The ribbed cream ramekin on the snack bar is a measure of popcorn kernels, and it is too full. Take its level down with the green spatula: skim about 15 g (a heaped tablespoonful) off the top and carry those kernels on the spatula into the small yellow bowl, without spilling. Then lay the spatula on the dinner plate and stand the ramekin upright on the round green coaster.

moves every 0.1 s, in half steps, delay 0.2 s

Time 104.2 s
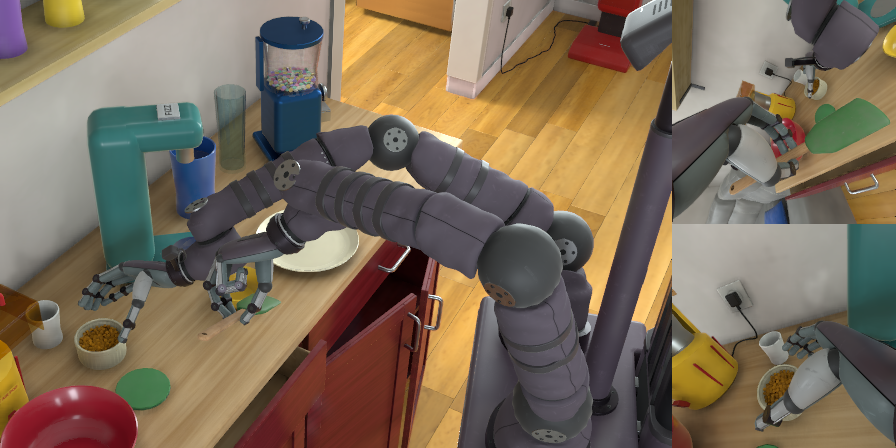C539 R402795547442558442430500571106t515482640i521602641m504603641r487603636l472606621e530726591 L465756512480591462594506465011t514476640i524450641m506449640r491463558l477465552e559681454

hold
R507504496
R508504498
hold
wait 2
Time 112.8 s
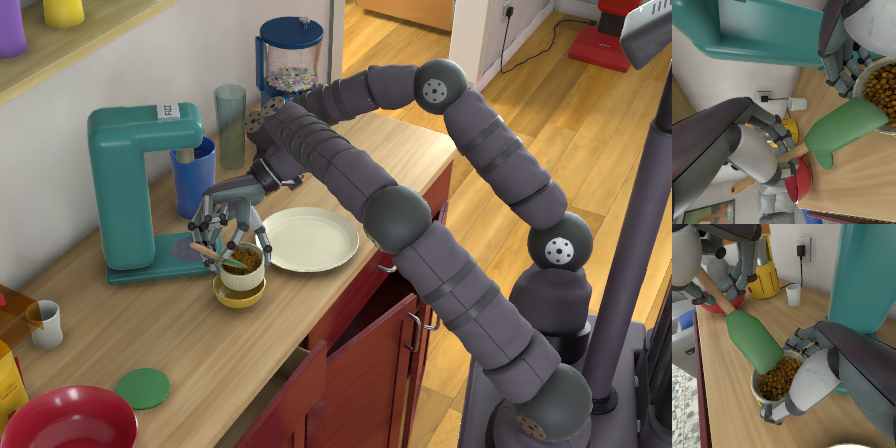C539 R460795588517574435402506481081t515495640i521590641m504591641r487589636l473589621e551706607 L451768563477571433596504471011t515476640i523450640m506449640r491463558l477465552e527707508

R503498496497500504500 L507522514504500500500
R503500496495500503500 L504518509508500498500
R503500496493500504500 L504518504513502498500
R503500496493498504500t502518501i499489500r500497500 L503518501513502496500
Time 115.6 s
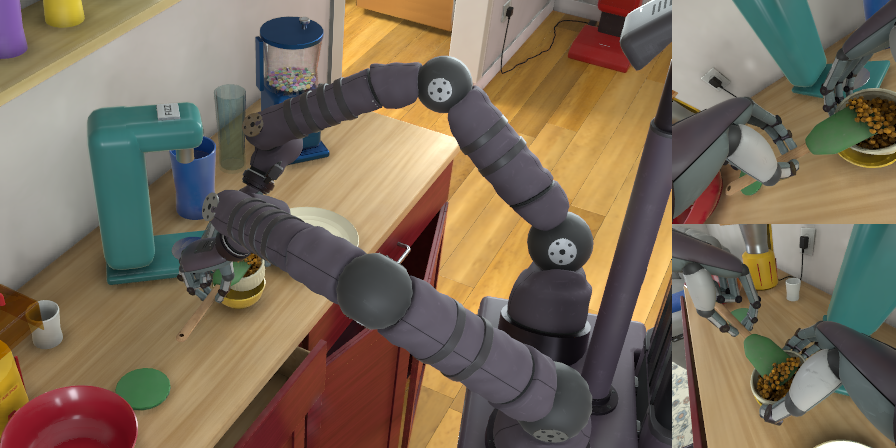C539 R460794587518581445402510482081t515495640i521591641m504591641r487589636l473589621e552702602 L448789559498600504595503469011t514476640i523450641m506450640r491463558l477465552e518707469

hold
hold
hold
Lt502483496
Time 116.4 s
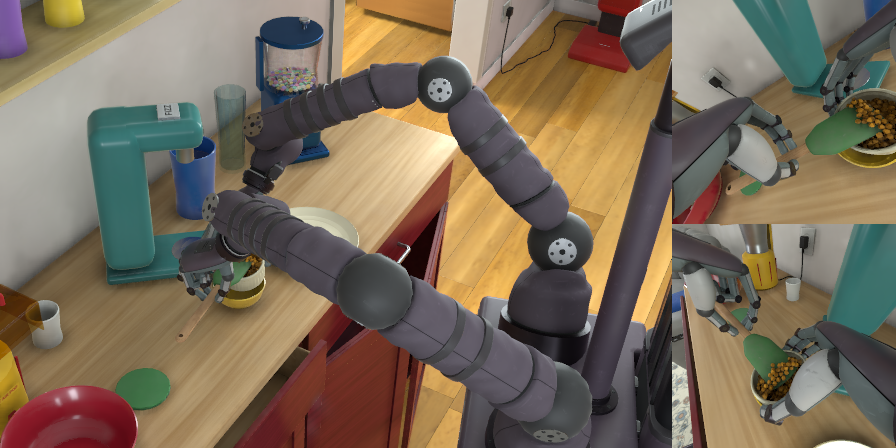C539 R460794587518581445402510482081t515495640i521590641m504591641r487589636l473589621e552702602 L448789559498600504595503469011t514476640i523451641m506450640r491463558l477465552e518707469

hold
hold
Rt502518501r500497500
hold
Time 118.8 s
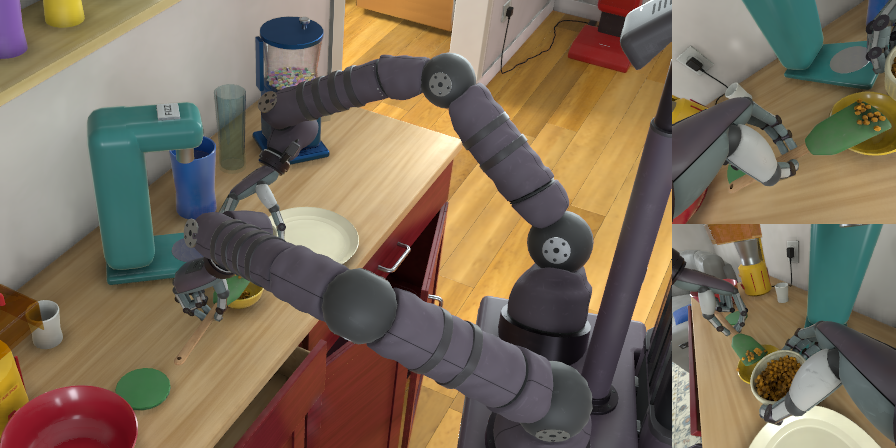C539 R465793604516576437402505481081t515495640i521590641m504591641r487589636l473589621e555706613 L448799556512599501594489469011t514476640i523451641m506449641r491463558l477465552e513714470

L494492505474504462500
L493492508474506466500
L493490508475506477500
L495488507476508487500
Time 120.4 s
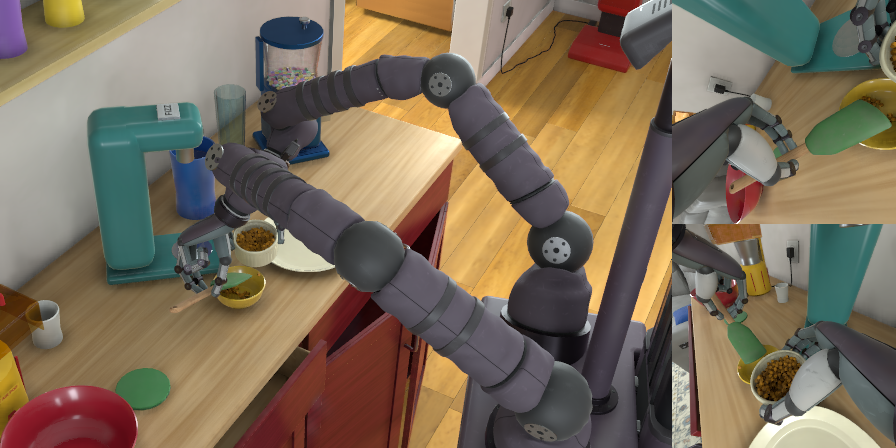C539 R465793604516576437402505481081t515495640i521590641m504591641r487589636l473589621e555706613 L447785559498591460595490471011t514476640i523451641m506449641r491463558l477465552e518710492

L511418490484500517500
L509434491487500511500
L506458495492500506500
L504478496
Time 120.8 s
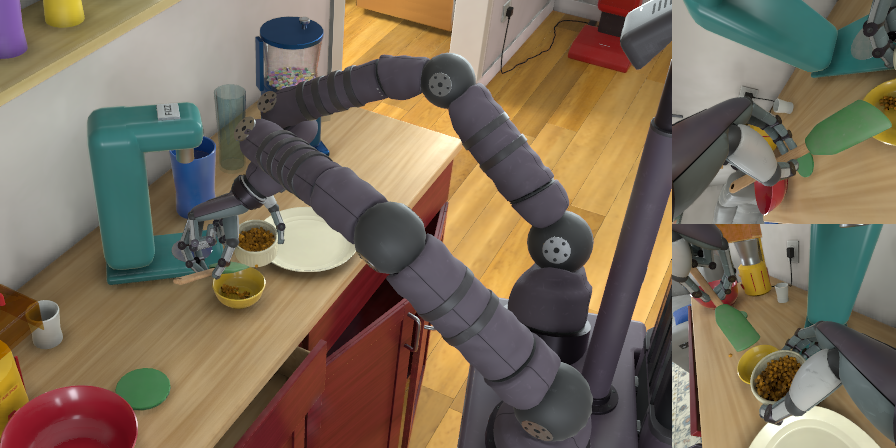C539 R465793604516576437402505481081t515495640i521590641m504591641r487589636l473589621e555706613 L448772558484586452596501470011t514476640i523451641m506449641r491463558l477465552e525703493

hold
hold
hold
hold
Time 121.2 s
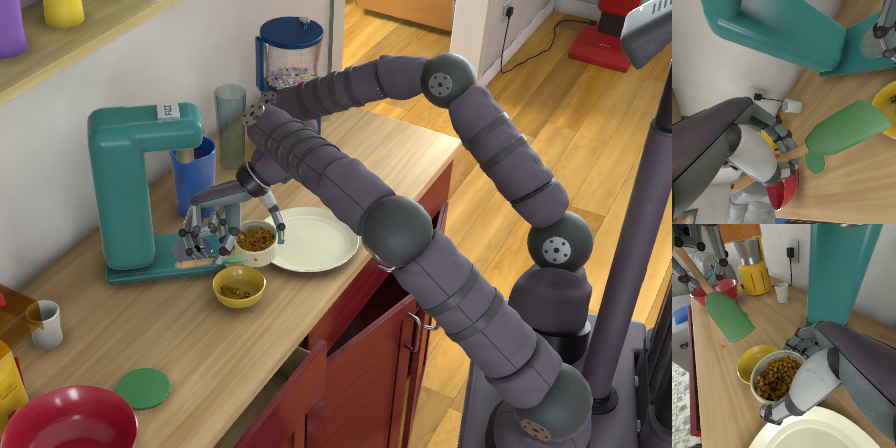C539 R465793604516576437402505481081t515495640i521590641m504591641r487589636l473589621e555706613 L449766557482584449595503470011t514476640i523451641m506449641r491463558l477465552e526701494

hold
hold
hold
hold
Lt504484496i498511494m500506497
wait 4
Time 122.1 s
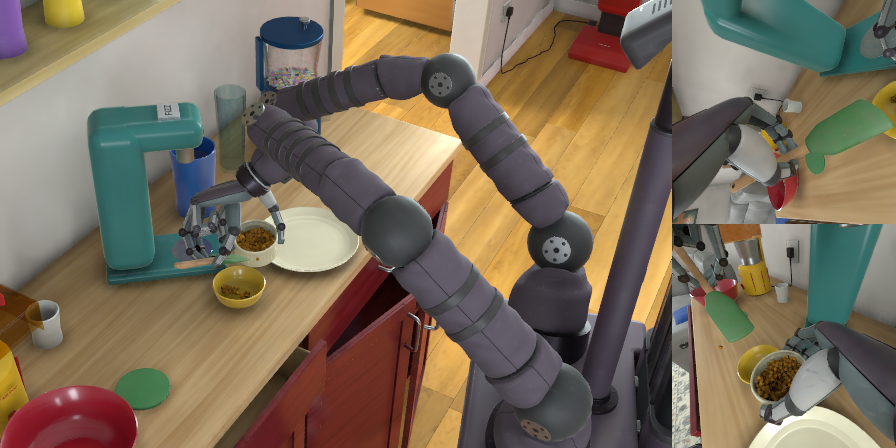C539 R465793604516576437402505481081t515495640i521590641m504591641r487589636l473589621e555706613 L449766557482584449595503470011t514476640i524451640m507450640r491463558l477465552e526701494

hold
hold
hold
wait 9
R501500488 L504500498498498501500
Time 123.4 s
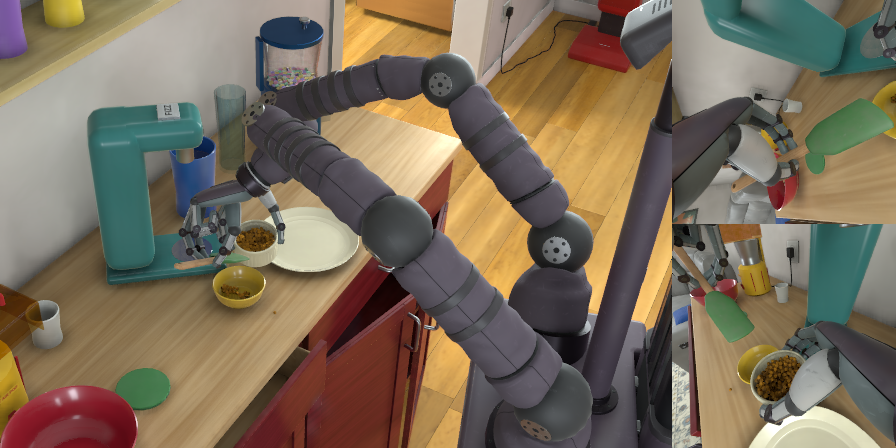C539 R465793604516576437402505481081t515495640i521590641m504591641r487589636l473589621e555706613 L449766557482584449595503470011t514476640i524451640m507450640r491463558l477465552e526701494

R496500479 L504500500495498503500
R493500463 L504500504490498503500
R487502451 L505500506487500504500
R484504441 L507500510484500504500
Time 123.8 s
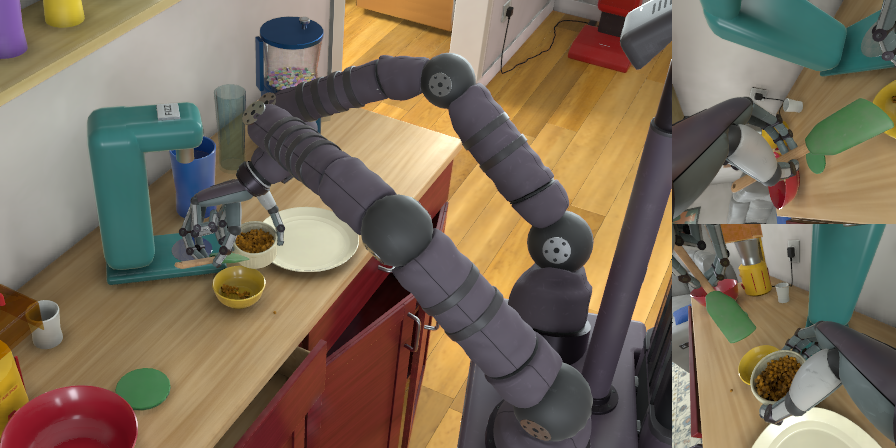C539 R465793603516576437402505481081t515495640i521590641m504591641r487589636l473589621e555706612 L449766557482583448596503471011t514476640i524451640m507450640r491463558l477465552e526701495

R483504435 L507502510482498504500
R482504437 L509506513482498504500
R486502445 L509510518483498506500
R490502458 L510514520487500504500t504483496i497510496
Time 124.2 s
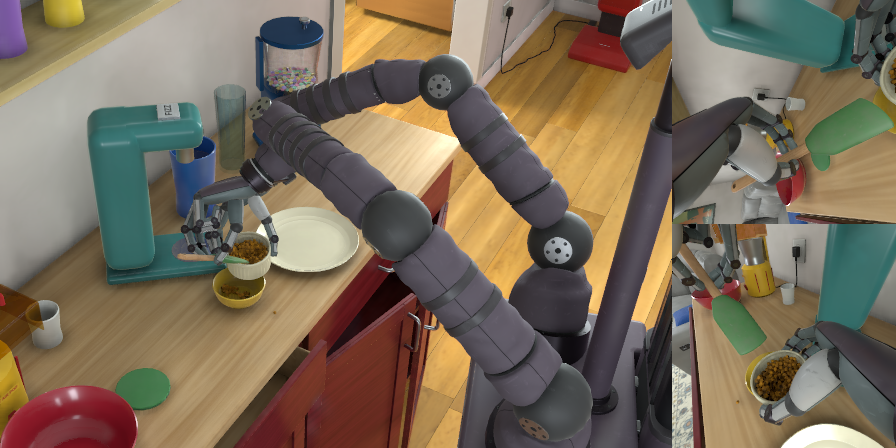C539 R462794594516576437402505481081t515495640i521590641m504591641r487589636l473589621e553705610 L449766559480578440596502471011t514476640i524451640m507450640r491463558l477465552e527703500

R495500471 L509520522489500505500
R498500483 L510526524493500504500
L510530524
R503500496498500501500 L509530522
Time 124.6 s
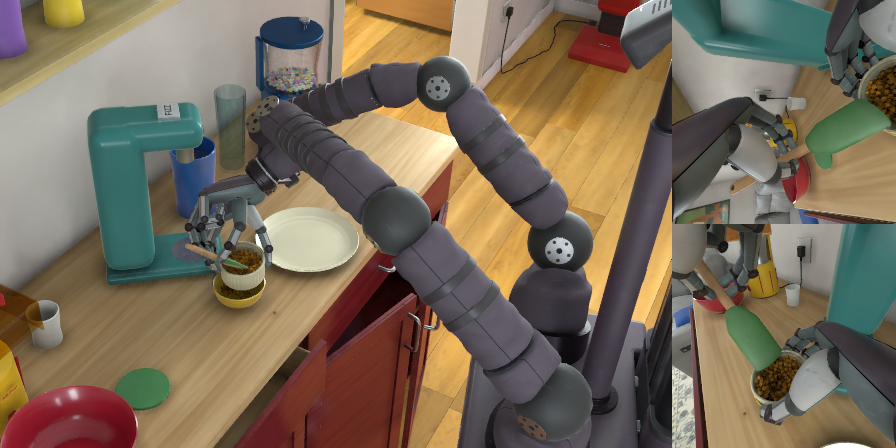C539 R460795588516576437402505481081t515495640i521590641m504591641r487589636l473589621e552705607 L450768562479572435596503472011t515476640i524451641m507450640r491463558l477465552e527706507

L509528518502500499500
R501498497496498502500 L508526512505500497500
R501498497495498503500 L505522506512500496500
Re483522506 L503520501515502495500
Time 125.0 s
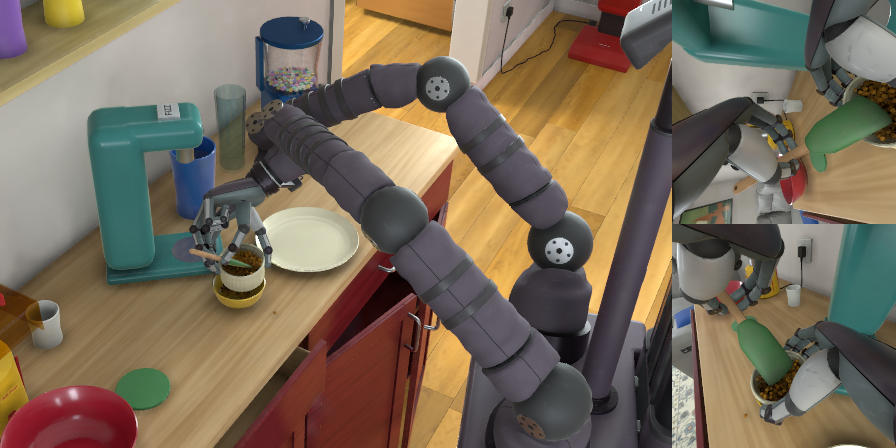C539 R460795587516576437402504481081t515495640i521590641m504591641r487589636l473589621e552705607 L451772566478572434596503472011t515476640i524451641m507450640r491463558l477465552e527709511

R504500498496500502500 L502518499520502495500
L503518496523502493500
R503498496 L501520493527502491500
R503498496502500499500 L500524491530502489500
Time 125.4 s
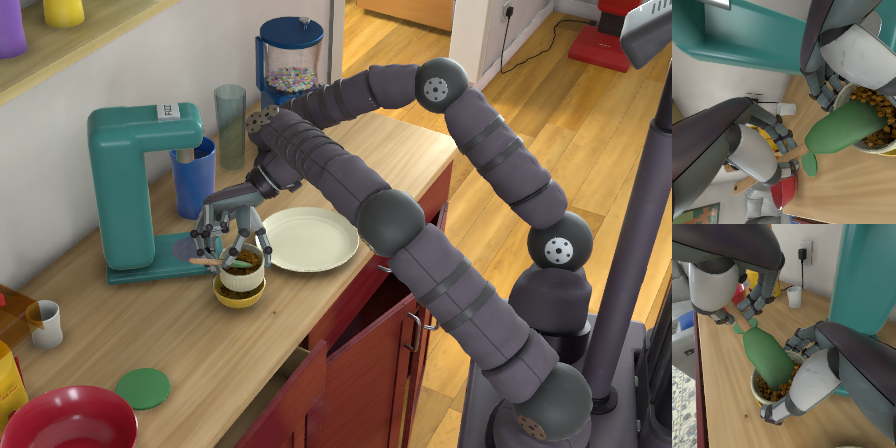C539 R460795587515574435402503480081t515495640i521590641m504591641r487589636l473589621e551706608 L451776568480577440596502471011t515476640i524451641m507450640r491463558l477465552e526710510

R501496497505500497500 L499526489533502490500
R502496495510500497500 L498526487535502489500
R502496495515502495500 L497526486537502488500e481502458
R501496493520502495500 L497524481537502488500e481504453
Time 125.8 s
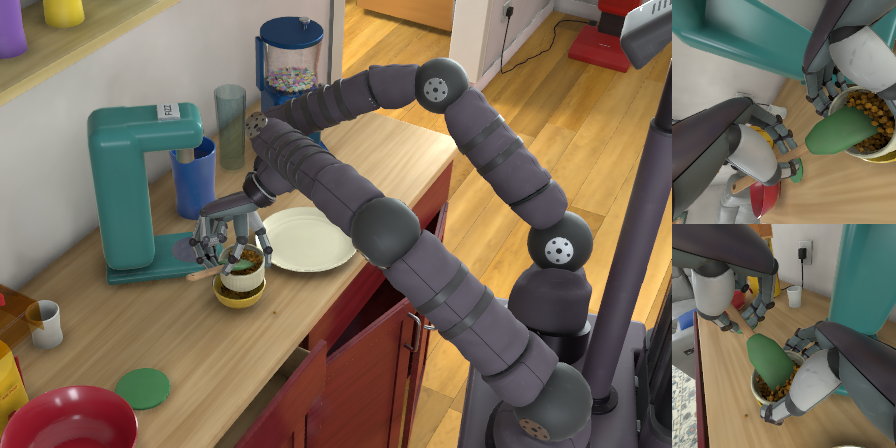C539 R460795587516575436402504480081t515495640i521590640m504591641r487589636l473589621e551706608 L451780567484587453596502471011t515476640i524451641m507450640r491463558l477465552e523708502

R501494493521502494500 L496524479537502488500e481506449
R501494493520500495500 L495526476538502487500
R502496495518500496500 L495526476538502487500
R502498495512500496500 L494524474538502487500
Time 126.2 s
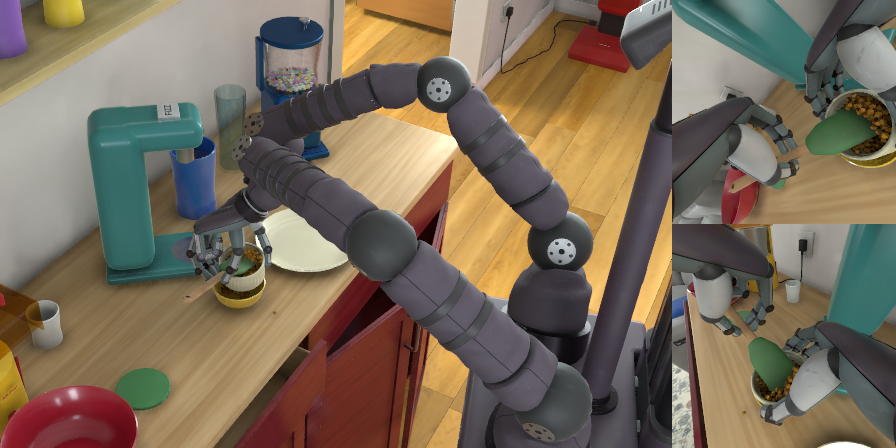C539 R460795587518580443402509482081t514495640i521590640m504591641r487589636l473589621e552703603 L450784566489595471595502470011t514476640i524451641m507450640r491463558l477465552e521706492

L494522474537502488500
L493518472535500489500
L494514474531500491500
R502500499498500501500 L495508476527500491500
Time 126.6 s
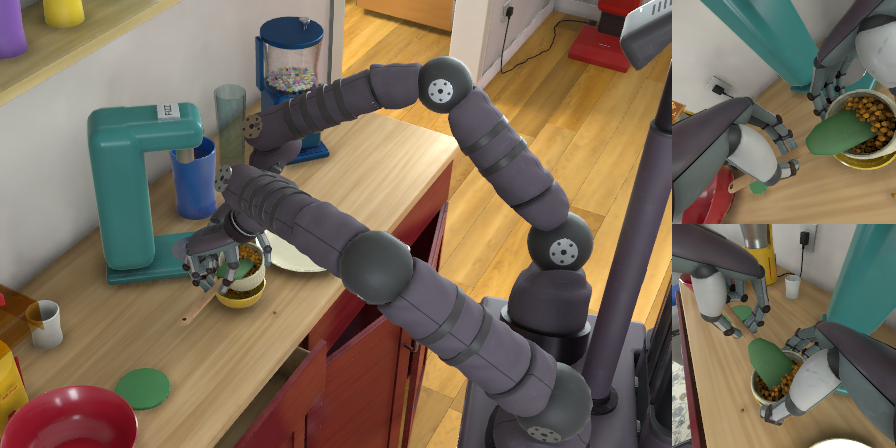C539 R460794587519583448402512483081t515495640i521590640m504591641r487589636l473589621e552701600 L449789564496600492595501469011t515476640i524451641m507450640r491463558l477465552e519706481

L497504477523502493500
R502500499496500502500 L496502479517502494500
L499500485513502496500
R504498498 L499500489508500498500
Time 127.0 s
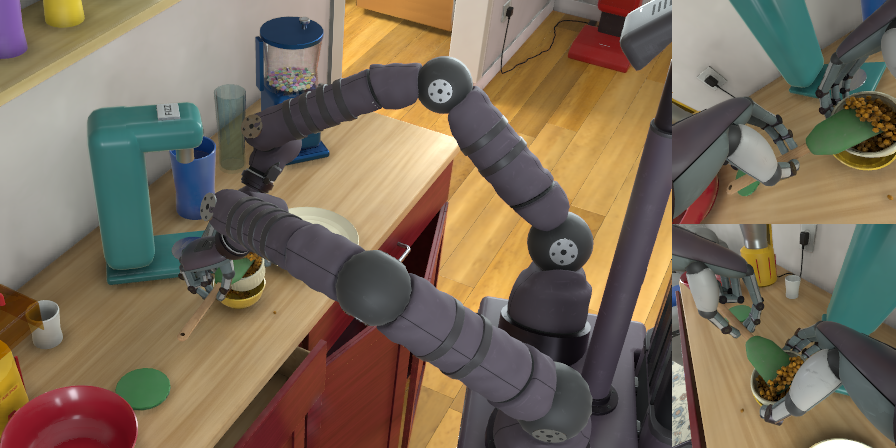C539 R460795587519583447402511482081t515495640i521590640m504591641r487589636l473589621e552701600 L448790561501600506595501469011t515476640i524451641m507450640r491463558l477465552e518707471

hold
hold
hold
hold
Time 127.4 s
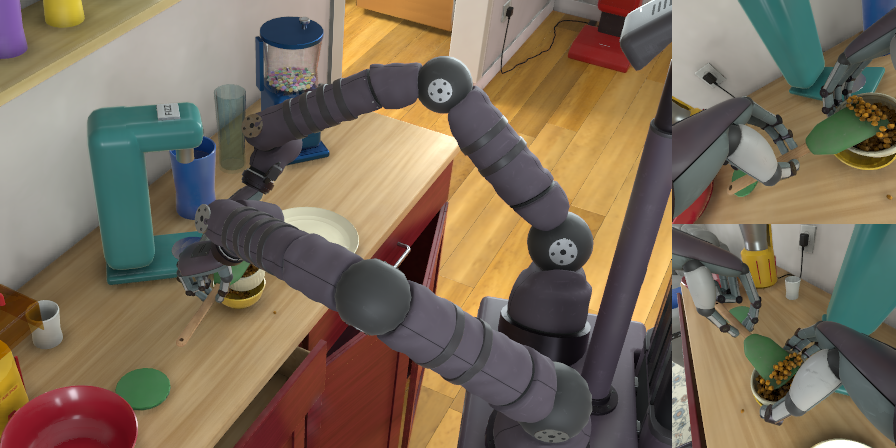C539 R460795587519582447402511482081t515495640i521590640m504591641r487589636l473589621e552702601 L448790560502599510595501469011t515476640i524451641m507450640r491463558l477465552e518708468

hold
hold
Rt502518501m501494499r500498501
Lm499504498
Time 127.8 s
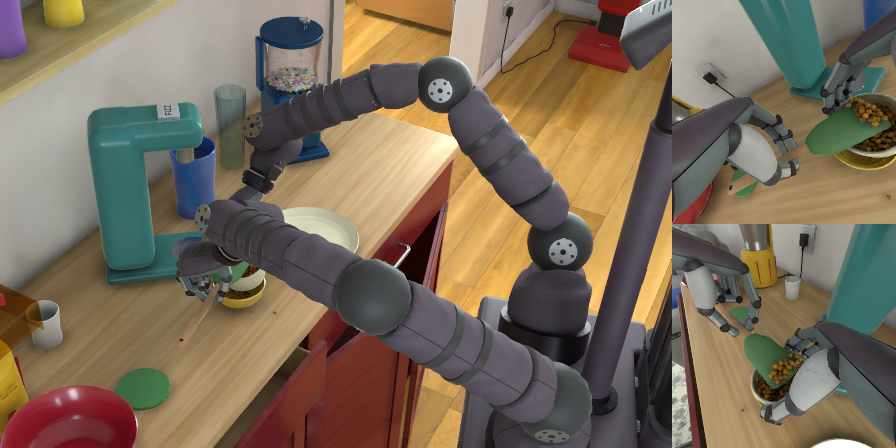C539 R460794587519582447402511482081t515495640i521590640m504591641r487589636l473589621e552702601 L448790560502599510595501469011t515476640i524451641m507450640r491463558l477465552e518708468

hold
hold
hold
hold
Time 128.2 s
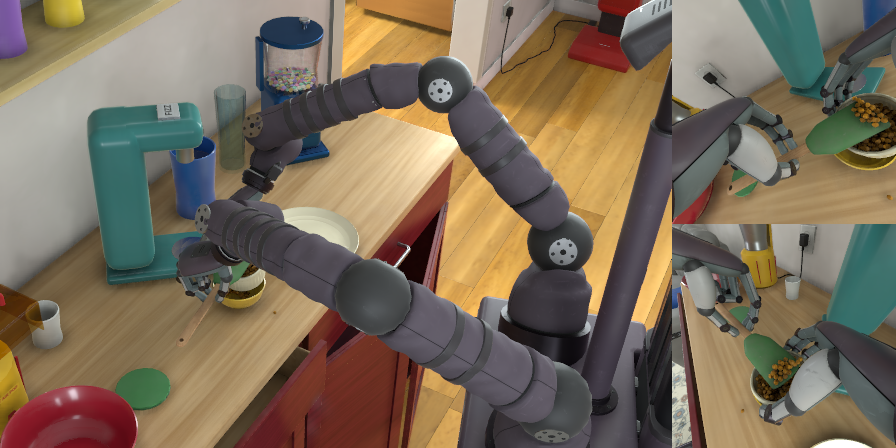C539 R460794587519582447402511482081t516495640i521590640m504590641r487589637l473589621e552702601 L448790560502599510595501469011t515476640i524451641m506450640r491463558l477465552e518708468

hold
hold
hold
hold
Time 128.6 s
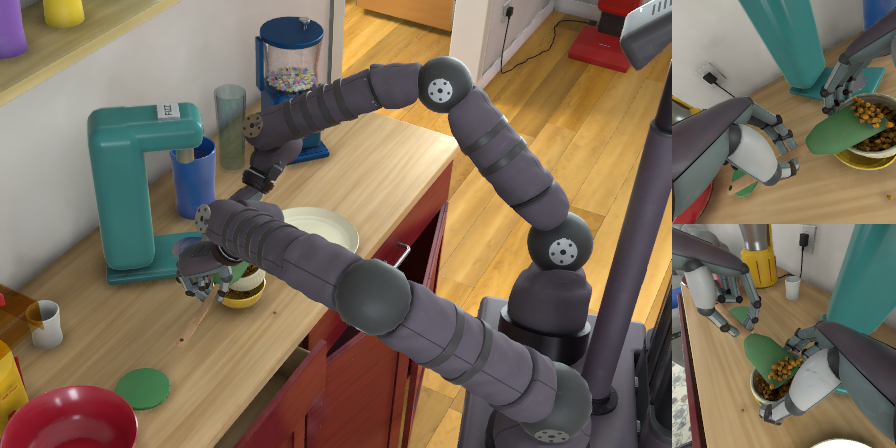C539 R460794587519582447402511482081t516495640i521590640m504590641r487589637l473589621e552702601 L448790560502599510595501469011t515476640i524451641m506450640r491463558l477465552e518708468

hold
hold
R503498501498500501500
R504498504 L502498495500500500500
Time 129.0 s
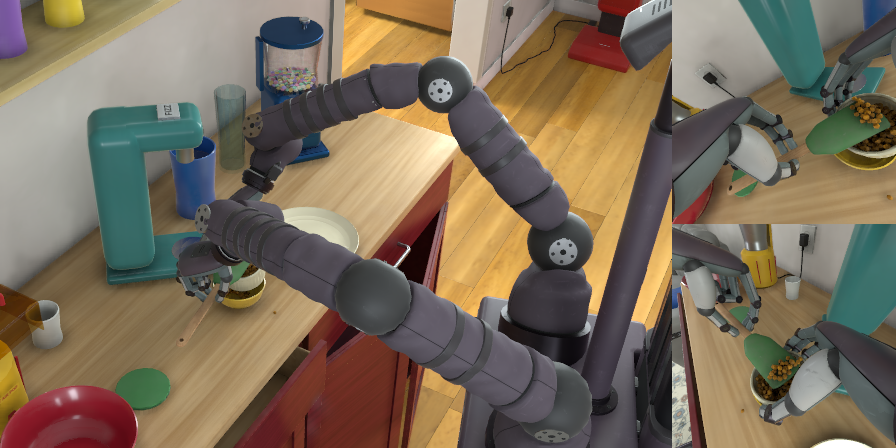C539 R460794587519582447402511482081t516495640i521590640m504590641r487589637l473589621e552702601 L448790560502599510595501469011t515476640i524451641m506450640r491463558l477465552e518708468

R508498516496500502500 L501498493
R511496526493500504500 L499496489497500499500
R516494541490500503500 L498496487
R521494555488500504500 L497498486
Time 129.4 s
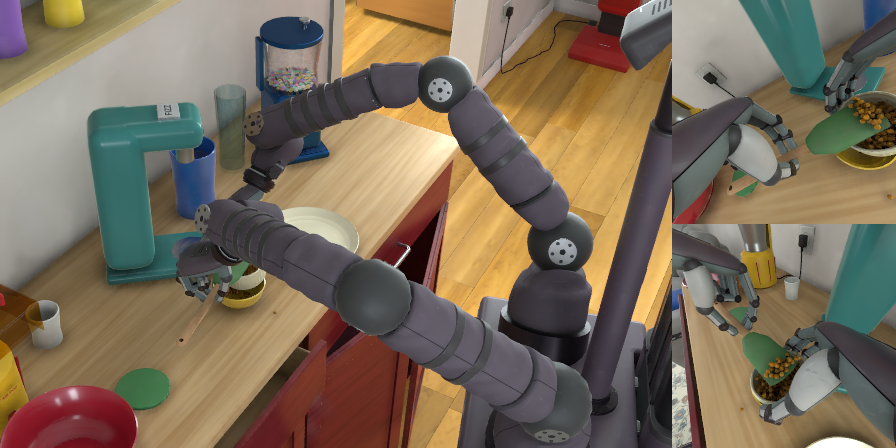C539 R460794589518582445402510482081t516495640i521590640m504590641r487589637l473589621e552702602 L448790559502599510595501469011t515476640i524451641m506450640r491463558l477465552e518708467

R522494563488500504500 L496504484t502483496i497511495m500504499
R523496564488498504500 L498512483
R520498553490498503500t500520500m500494499r501498499l500499500 L498526483498500501500
R516498541493500504500 L498540483496500500500
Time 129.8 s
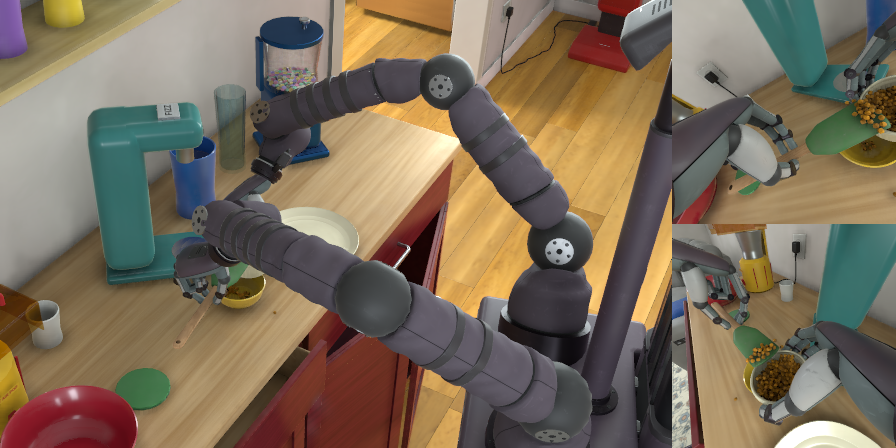C539 R463794597517579441402507481081t516494640i521590640m504590641r487589637l473589621e554704607 L447790558502600509595500469011t514476640i524451641m506449641r491463558l477465552e518708467

R512498523496500502500 L499546485492500497500
R507498510498500501500 L501546488489500492500
Rt500517501i500490500 L503534492486500485500
Rt500515501i500491500m500495500 L504520494479500477500
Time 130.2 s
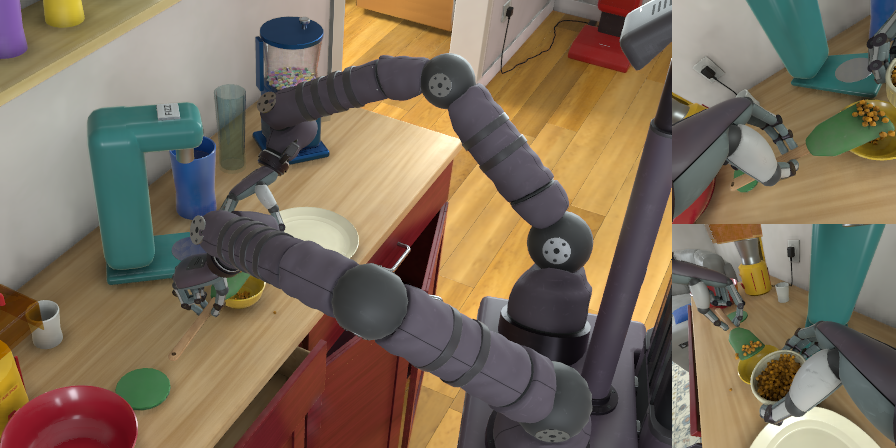C539 R465793604516577438402505481081t515495640i521590640m504591641r487589636l473588621e555706612 L447795555503600506595499469011t514476640i524451641m506449641r491463558l477465552e517709467

Rt500513501i500492500 L502506499476502470500
Rt501514501 L501498502473502464500
Rt501516501i499491500m500495499 L498494505474504462500
L495492507474504462500
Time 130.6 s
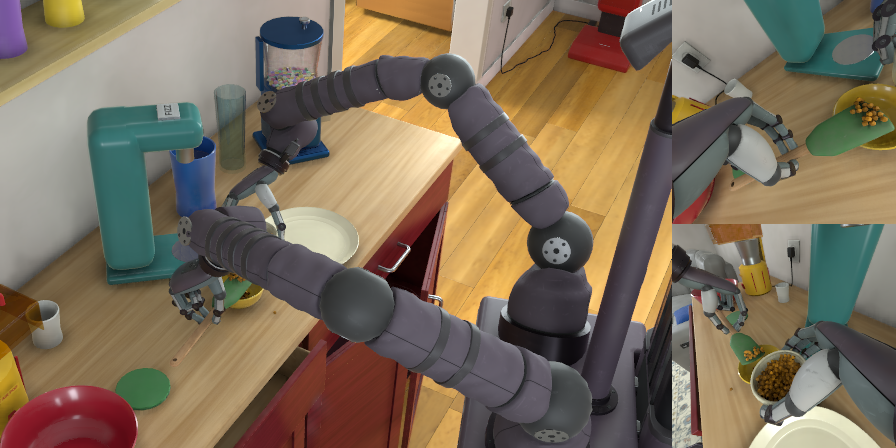C539 R465793604516576437402505481081t515494640i521590641m504591641r487589636l473588621e555706613 L447799554516599495594483470011t514476640i524451641m506449641r491463558l477465552e513714471

L493492508475504463500t504483495i496511494m500505497
Rt501517501 L492492506473506469500
Ri500490499 L494490505473506478500
Rm500494499 L496486506475508490500
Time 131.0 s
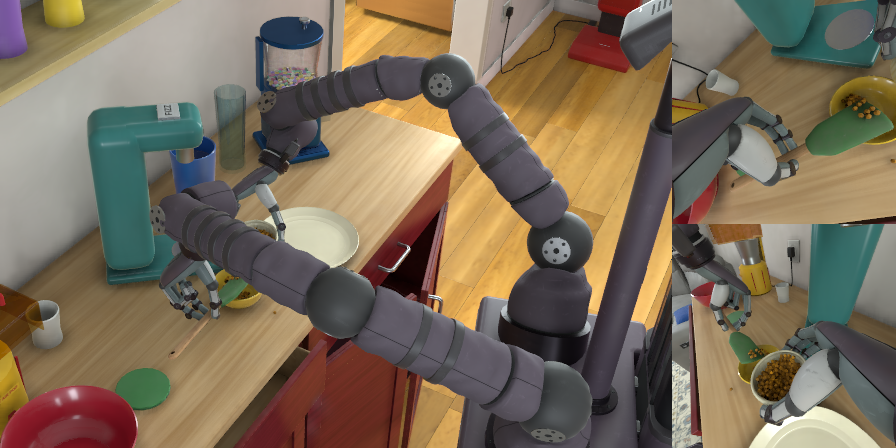C539 R465793604516576437402505481081t515495640i521590641m504591641r487589636l473588621e555706612 L447797555535591480587460472011t514476640i523451641m506449640r491463558l477465552e508724482

L499482507480508505500
L502476508483508520500
L505472506487508533500
L511468508489508541500
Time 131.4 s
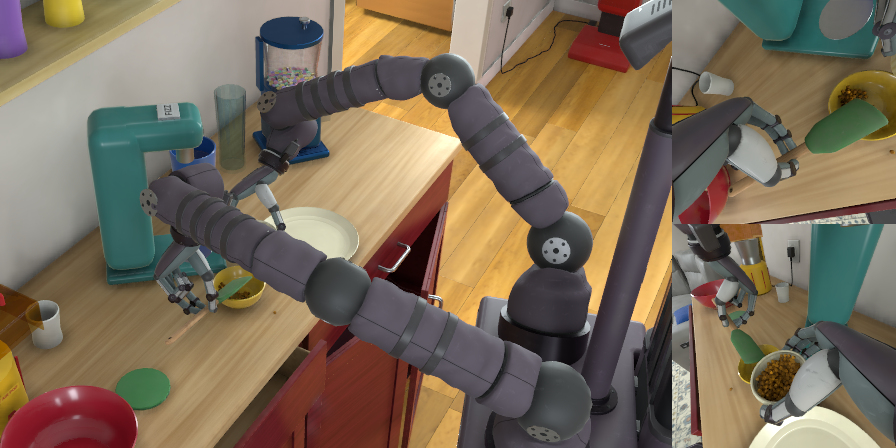C539 R465793604516576437402505481081t515495640i521590640m504590641r487589636l473588621e555706612 L445794556539586467584452474011t515476640i523450641m506450640r491463558l477465552e507730495

Rt501516501i500492500m500495499 L514468506491506545500
L519468506492506547500
Rt501515501 L521466505492506547500
L523462506492506547500
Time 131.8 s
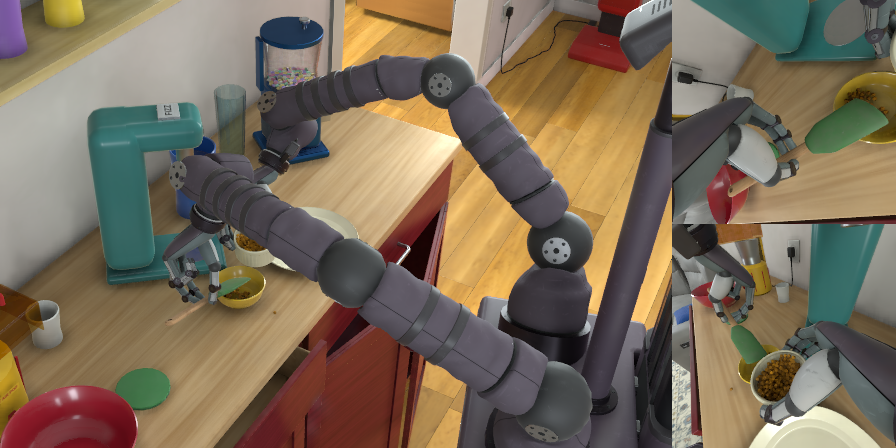C539 R465793604516576437402505481081t515495640i521590640m504591641r487589636l473588621e555706612 L445790557518590460592469474011t515476640i523450640m506450640r491463558l477465552e512721495

Rt501516501i499491500 L521448503489504541500
Rr500498500 L520434499487502536500
L515420495485502528500e538468535
Rt501517501 L513414494484502521500
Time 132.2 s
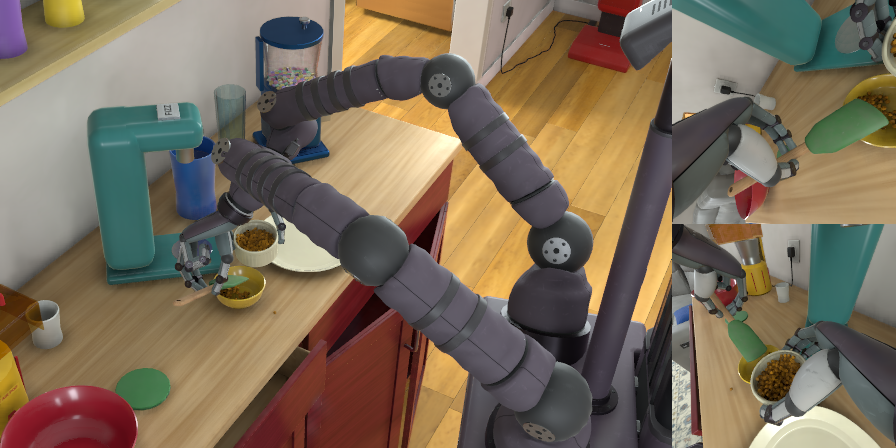C539 R465793604516576437402505481081t515495640i521590641m504591640r487589636l473588621e555706612 L447783558495589455596491472011t515476640i523450640m506450640r491463558l477465552e519710494

Ri500490500 L510420493486500516500
L508436494487500511500
L505462493
Lt502483496i498511495m500504499
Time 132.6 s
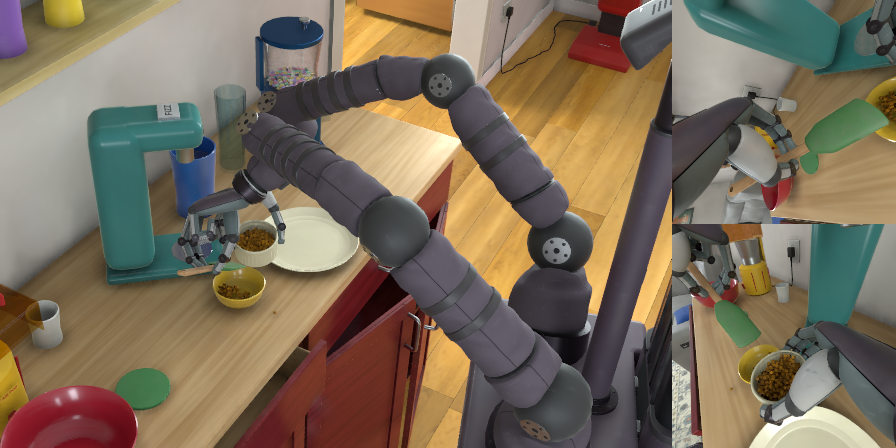C539 R465793604516576437402505481081t515495640i521590641m504591640r487589636l473588621e555706612 L448770558484584448596501472011t515476640i523451640m506450640r491463558l477465552e526703496

hold
hold
hold
R500500491 L504500498498500501500
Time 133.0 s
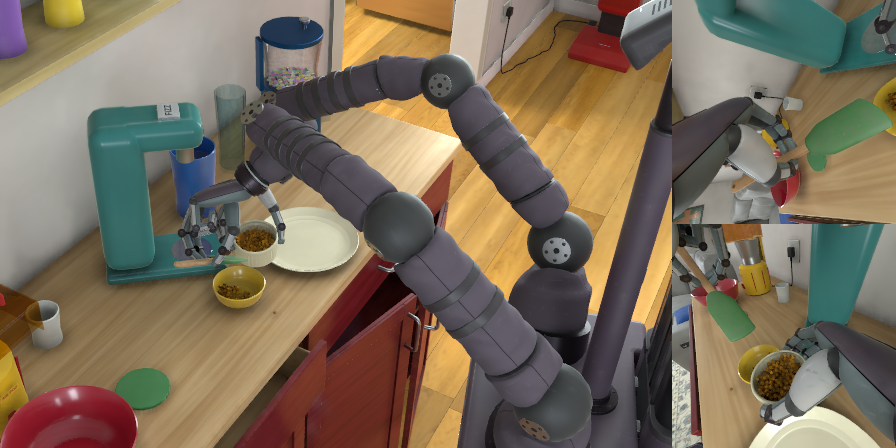C539 R465793604516576437402505481081t515495640i521590641m504591640r487589636l473588621e555706612 L448766557483582446596501472011t514476640i523451640m507449641r491463558l477465552e527702497

R496500482 L504500500496500502500
R491500464 L506500504493500504500
R487502451 L507500505488500504500
R482502442 L509500509485498505500
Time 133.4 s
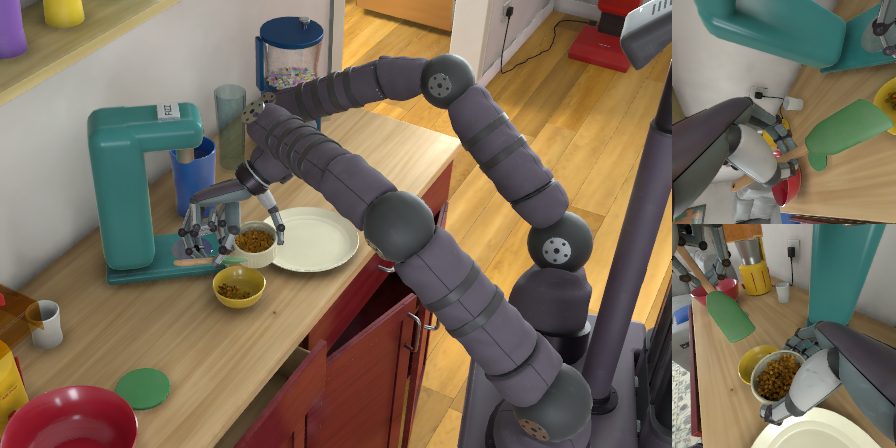C539 R465794603516576437402505481081t515495640i521590641m504591640r487589636l473588621e555706612 L448766557482582445596502472011t514476640i523451640m507449641r491463558l477465552e527702498

R480504438 L509502509483498506500m499506497
R481504440 L509506513485500505500
R484504445 L510510515485500505500
R488502459 L510516520488500504500
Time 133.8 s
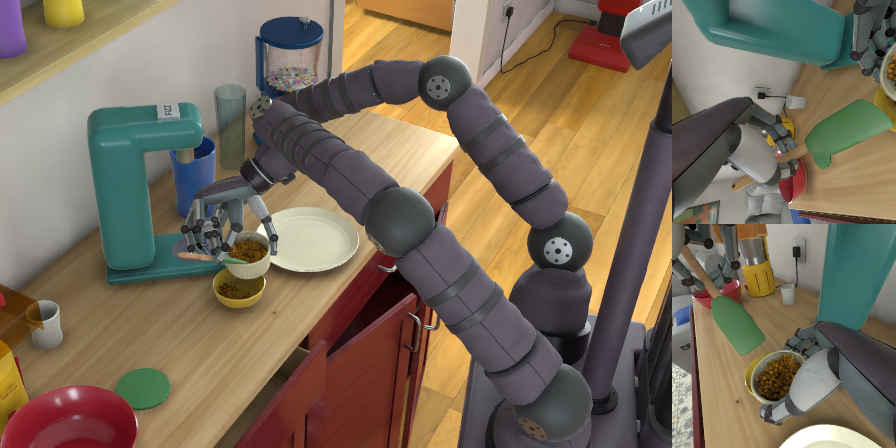C539 R462794595516576437402505481081t515495640i521590641m504591640r487589636l473588621e553706610 L449766559481576438596502472011t514476640i523451640m507449640r491463558l477465552e528703502

R494500474 L511522521490500503500
R499498485 L510526524495500503500
L510528524496500502500
R502498495499500503500 L508528521
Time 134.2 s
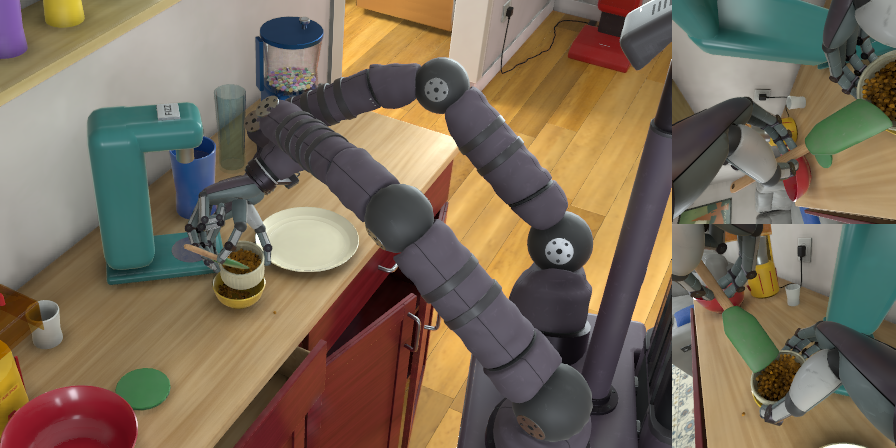C539 R460795588516576437402505480081t515495640i521590641m504591640r487589636l473588621e551706607 L450768562479572433596502472011t514476640i523451640m506449640r491463558l477465552e528706508

R501500497496500502500 L509526518502500499500
L506522513506500499500
R502500499495500503500 L506520508512500496500
R503498496495500503500 L503518501515502495500
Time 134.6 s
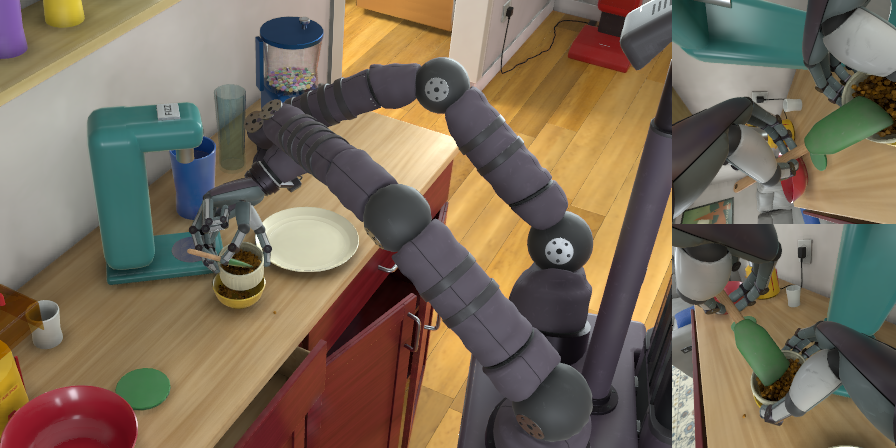C539 R459795588516576437402504480081t515495640i521590641m504591640r487589636l473588621e552706607 L451772566479571433596502472011t514476640i523451640m506449640r491463558l477465552e528709512

L504516498520502495500
L502516495523502493500
L500518491527500491500
R503498496502500499500 L500522491530502489500
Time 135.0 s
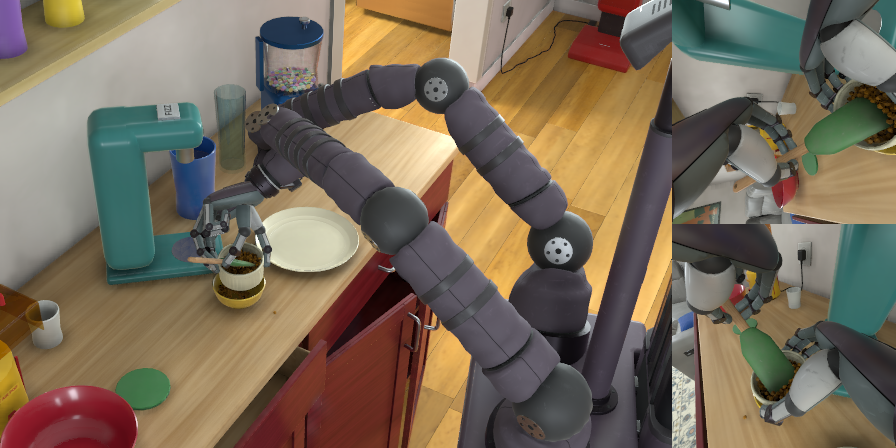C539 R459795588515574435402503480081t515495640i521590641m504591640r487589636l473588621e552706608 L451775567481577439596502472011t514476640i523451640m506449640r491463558l477465552e527709511

R501498497506500499500 L499524489533502490500
R503496496512500496500 L498524487535502489500t504484496
R502496495515502495500 L499526485535502489500
R501496493519502493500 L497528481537502488500
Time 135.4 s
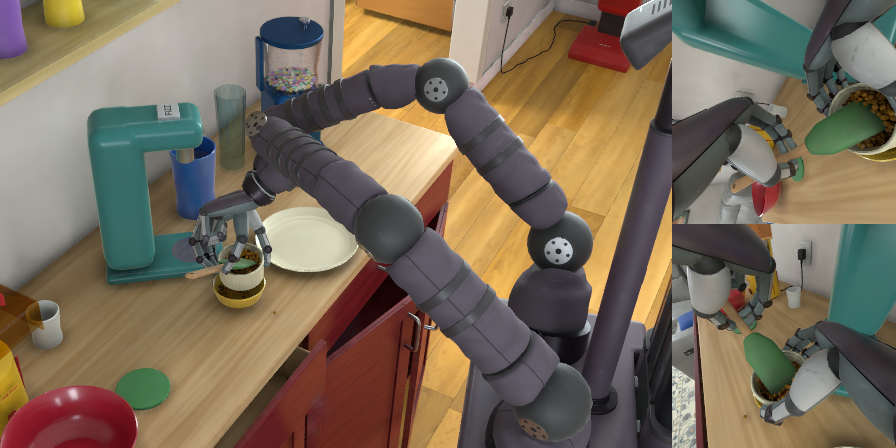C539 R459795588515575436402503480081t515495640i521590641m504591640r487589636l473588621e551706608 L451779567485587452596501471011t514476640i523451640m506449640r491463558l477465552e524707503

R501496493521502494500 L496528478537502488500
R501496493520500495500 L495530476538502487500
R502496495516500496500 L495528476538502487500
R502496495512500496500 L495528476538502487500
